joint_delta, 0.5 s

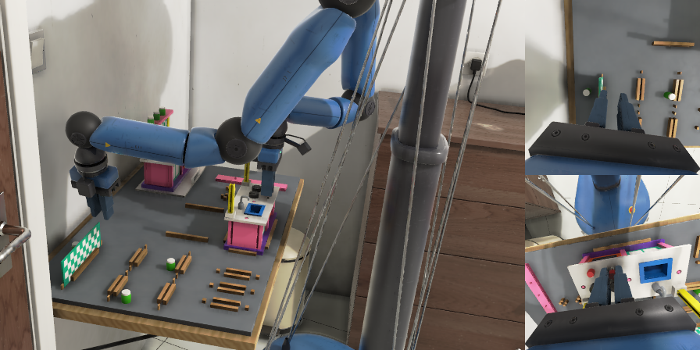R joints -51 -18 122 0 -104 51, 231 -27 887, 0 0 -100, 0 100 0, 13. L joints 7 24 72 15 -98 77, 574 216 890, -2 -25 -97, -99 15 -2, 22. Torso joints 763. Base. Camera 36 1354 1536, 14 -91 -40, -98 -18 7

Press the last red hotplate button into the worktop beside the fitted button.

R500500498500502500487 L517548385514572552500 B500500500
